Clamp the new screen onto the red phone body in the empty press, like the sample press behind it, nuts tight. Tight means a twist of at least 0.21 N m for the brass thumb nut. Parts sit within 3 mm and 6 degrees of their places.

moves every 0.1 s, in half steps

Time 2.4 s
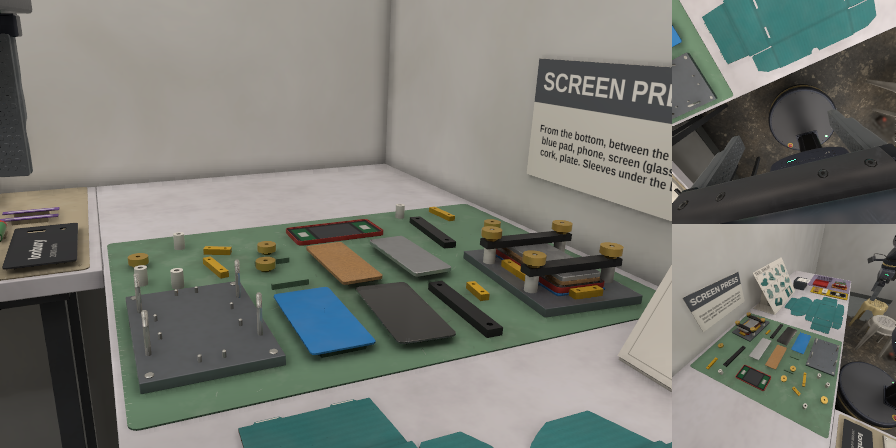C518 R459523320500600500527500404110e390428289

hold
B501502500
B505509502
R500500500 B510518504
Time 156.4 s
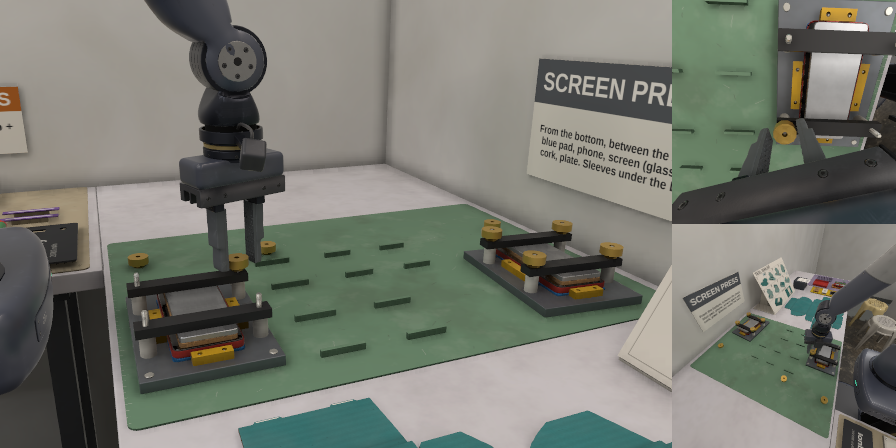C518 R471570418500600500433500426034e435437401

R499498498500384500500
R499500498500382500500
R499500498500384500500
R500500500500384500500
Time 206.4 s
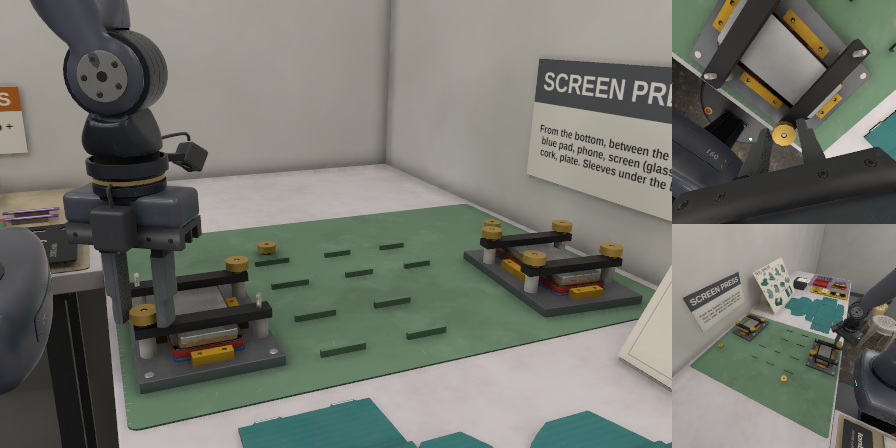C518 R454571384501600500599500490030e427432384

R499500498500570500500
R499500498500610500500
R499500498501618502500
R499500498501620502494
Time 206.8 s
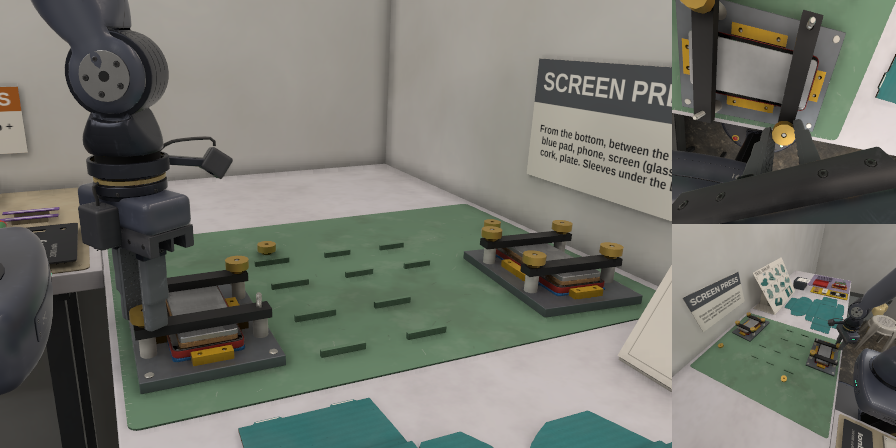C518 R454571384500600500571500429027e427432384

R500500500500618500500
R500500500500620500500
R500500500500618500500
R500500500500616500500
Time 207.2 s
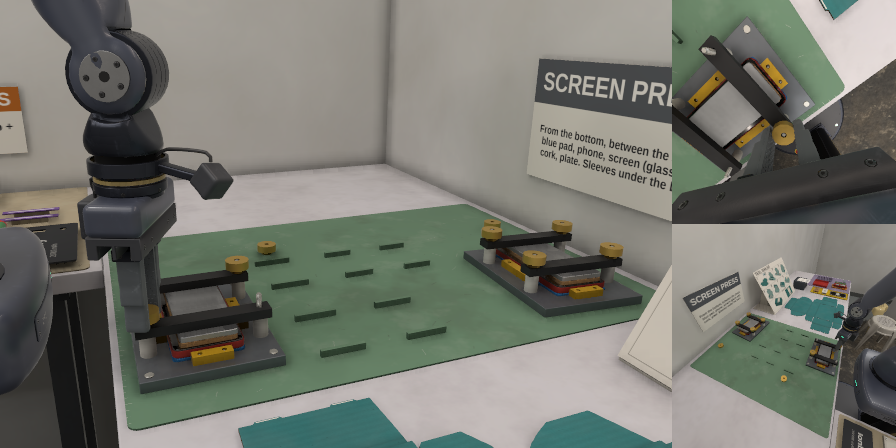C518 R454571384500600500488500401026e427432384

R502500499500616500500
R500500497502620499500
R500500497502616499500
R500500497500594500500
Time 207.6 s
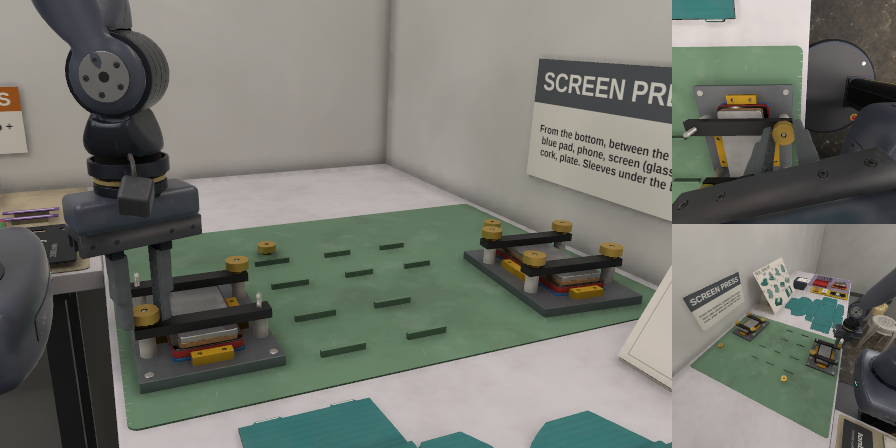C518 R454571384500600500416500446025e428432384

R500500497500576500500
R500500497500568500500
R500500497500568500500
R499500498500568500500
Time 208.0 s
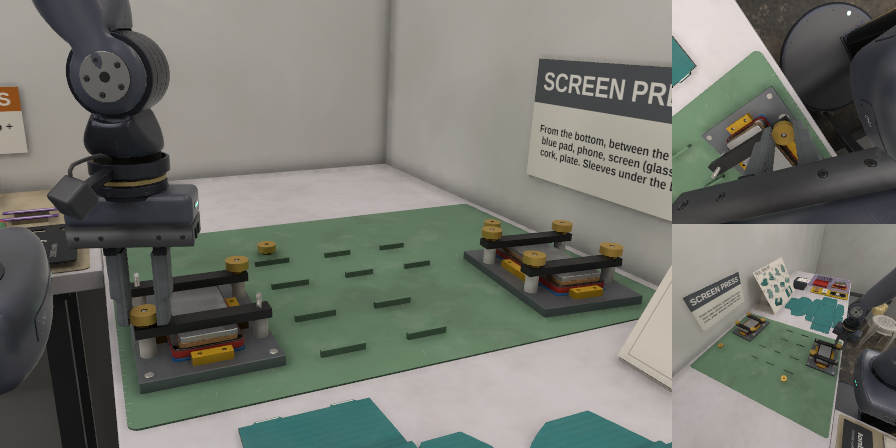C518 R454571384500600500400500498025e428432384

R499500498500566500500
R499500498500566500500
R499500498500564500500
R500500500500484500500
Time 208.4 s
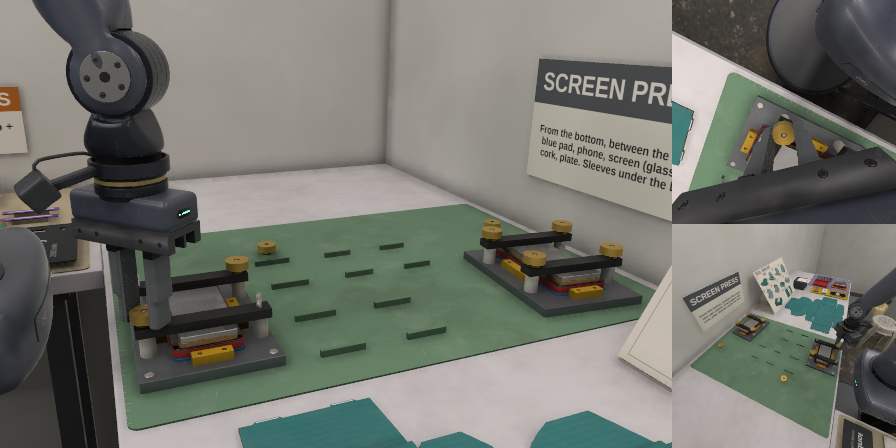C518 R454571384500600500411500545026e428432384

R500500500500456500500
hold
hold
hold
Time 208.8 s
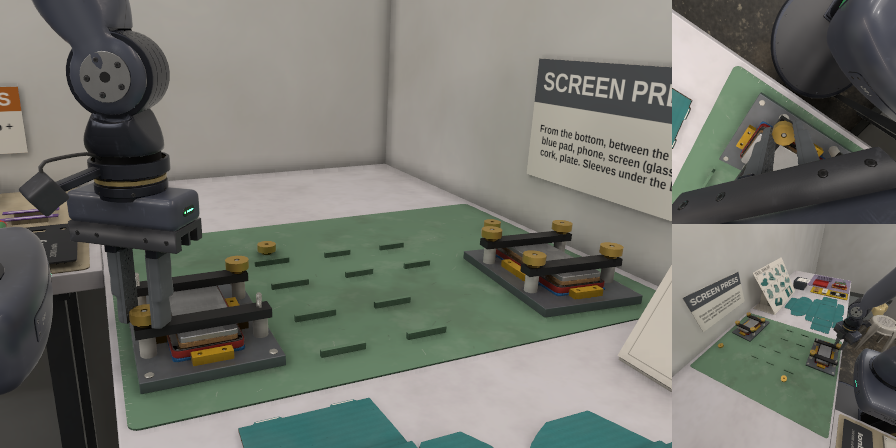C518 R454571384500600500404500528025e428432384

R500500500500510500500
R500500500500520500500
R500500500500516500500
R500500500500508500500
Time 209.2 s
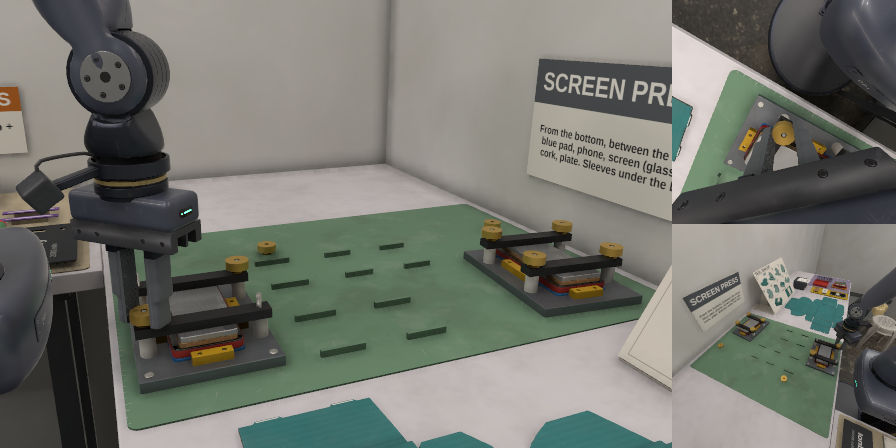C518 R454571384500600500407500536025e428432384

hold
hold
R500500500500502500511
hold
hold
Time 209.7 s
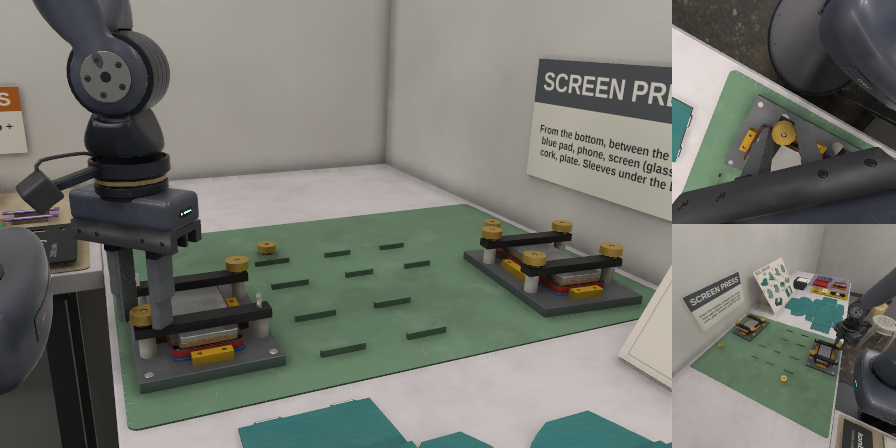C518 R454571384500600500407500537034e428432384

hold
hold
hold
R500472506500494500500
R505448517500482500500
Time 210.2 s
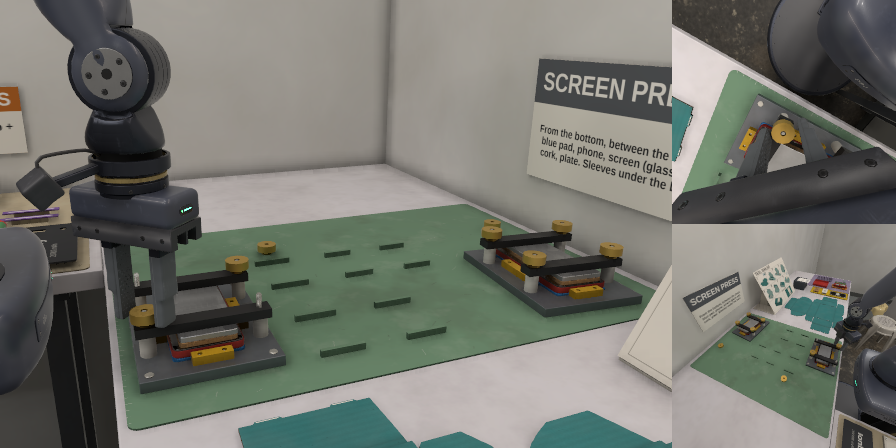C518 R454569385500600500406500535036e424431384

R510458542500456500500
R518480566500428500500
R524496585500410500500
R526504594501402502500
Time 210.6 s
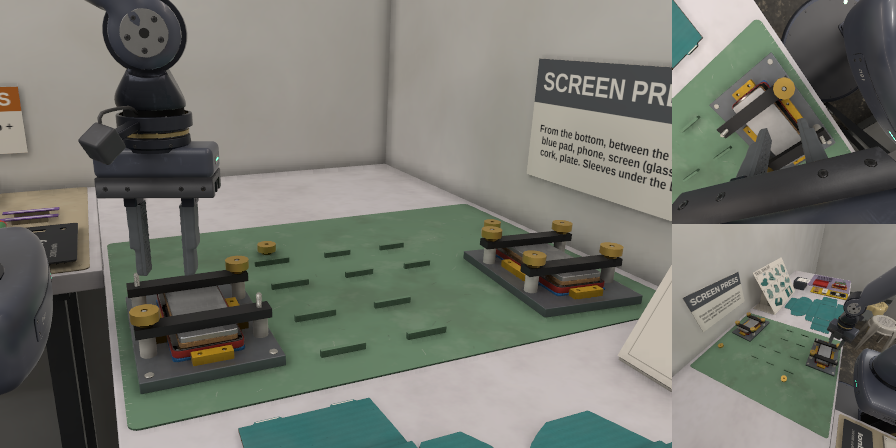C518 R458563398500600499401500487036e419430389

R525510598501398502500
R526512600501394502500
R525512598502396499500
R526514597502398499500
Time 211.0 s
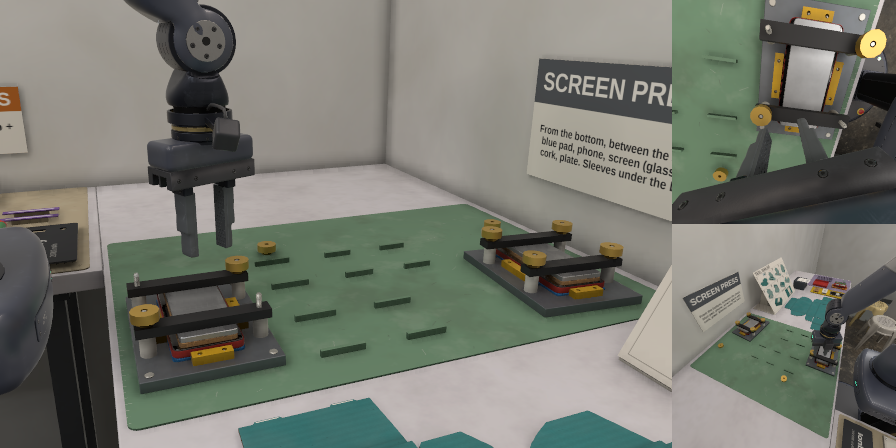C518 R463565420500600499439499421036e427433399

R526514597501398502500
R526512597501398502500
R526512597503396500500
R525512595502398499500
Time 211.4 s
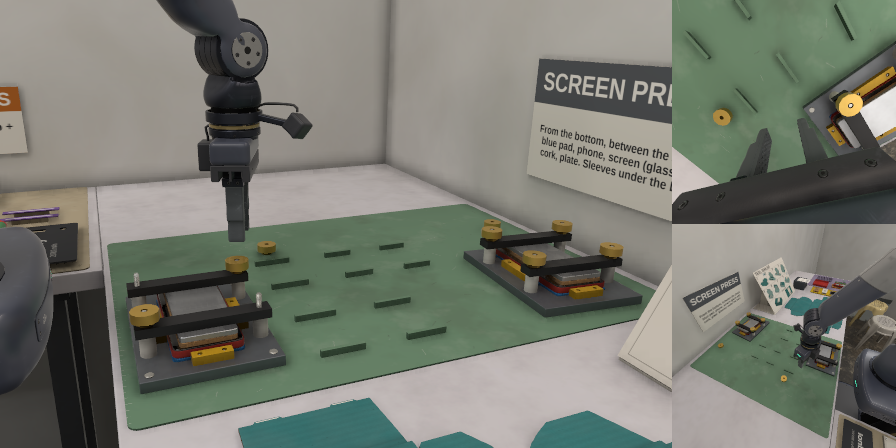C518 R469568441500600500513500401036e433439412

R525512592500400500500
R523514587500408500500
R518522566501428502500
R510528542503454500500
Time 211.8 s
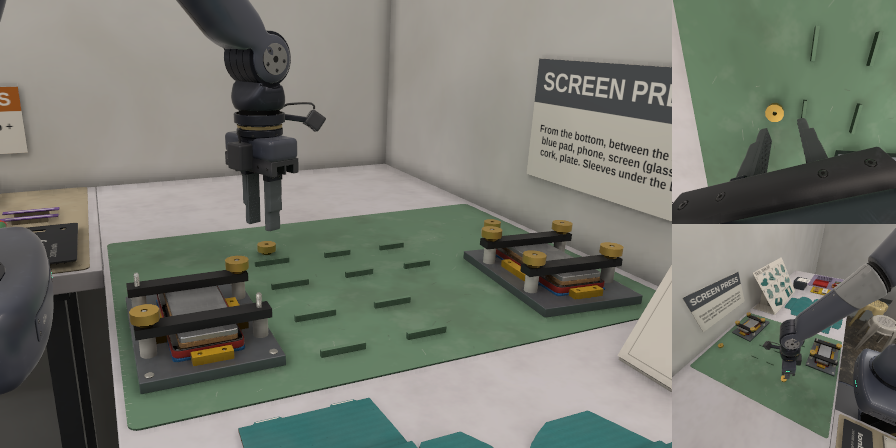C518 R474572460500600499572500431036e438447423

R506520519502476499500
hold
hold
hold
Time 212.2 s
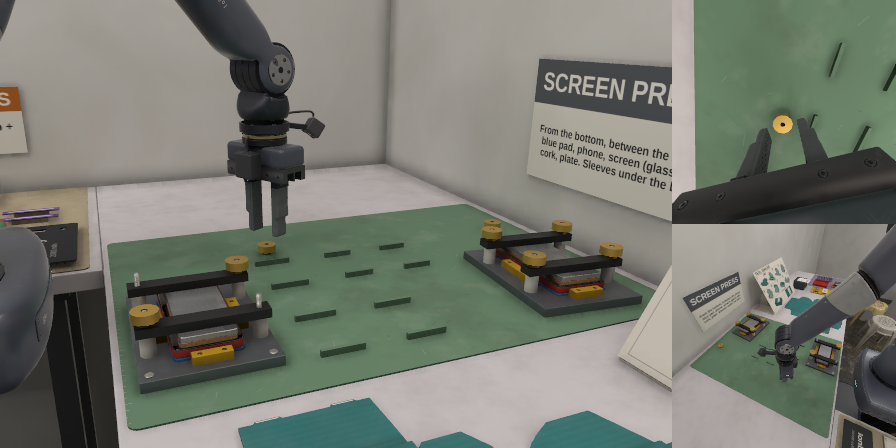C518 R475575463500600499579500439036e439449426

hold
hold
R499498496
hold
R500498497
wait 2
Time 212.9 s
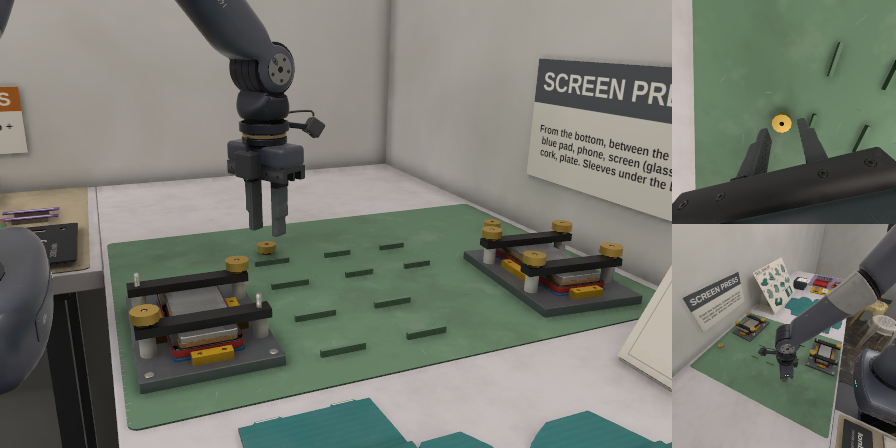C518 R475575462500600500579500439036e439449425

R497514500
R496528501501500502500
R497532503
R500528500
